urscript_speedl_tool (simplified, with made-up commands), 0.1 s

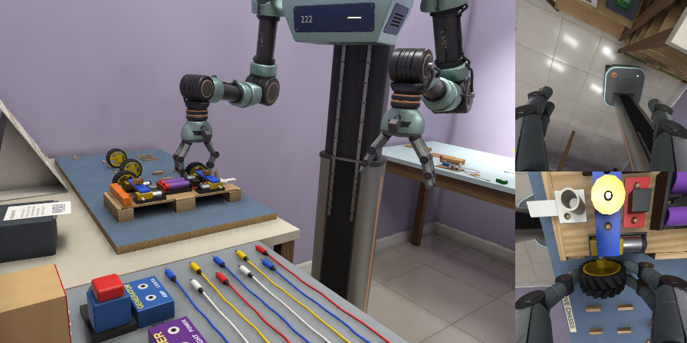R -161 310 1099, -1 100 1, -83 0 -55, 58, tips 0 -36 145, 12 38 146, -12 38 147. L 316 232 857, 0 100 0, -81 0 59, 126, tips 0 75 145, 12 -74 147, -12 -74 147. Base. Camera 379, 1 27 96, 100 -4 0

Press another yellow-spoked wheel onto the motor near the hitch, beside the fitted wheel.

right: speedl(in_tool([0.026, -0.009, 0.000, -0.03, -0.09, 0.10]), a=5)
right: rq_move(168)
right: set_thumb([0.000, 0.000, 0.000])
right: set_index([0.000, 0.000, 0.000])
right: set_middle([0.000, 0.000, 0.000])
left: speedl(in_tool([0.000, 0.000, 0.000, 0.00, 0.00, 0.00]), a=5)
left: rq_move(0)
left: set_thumb([0.000, 0.000, 0.000])
left: set_index([0.000, 0.000, 0.000])
left: set_middle([0.000, 0.000, 0.000])
set_base([0.000, 0.000, 0.00])
